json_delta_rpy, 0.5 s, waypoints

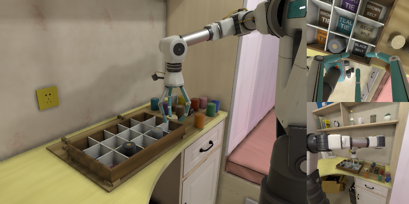R 362 -345 111, 0 0 -100, -58 -81 0, 60, tips 0 -37 200, 31 18 199, -31 18 199. Base. Camera 199 515 494, 26 -91 -34, -96 -28 0

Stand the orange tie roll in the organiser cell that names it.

{"arm": {"position": {"x": -106.0, "y": -159.4, "z": -6.4}, "rotation": {"roll": -0.1, "pitch": 0.2, "yaw": 0.0}, "thumb": {"thumb_x": 0.0, "thumb_y": -0.4, "thumb_z": 0.0}, "index": {"index_x": 0.0, "index_y": -0.1, "index_z": 0.0}, "middle": {"middle_x": -0.3, "middle_y": 0.1, "middle_z": 0.0}}, "base": {"forward": -0.3, "left": 0.0, "turn_left": 0.0}}
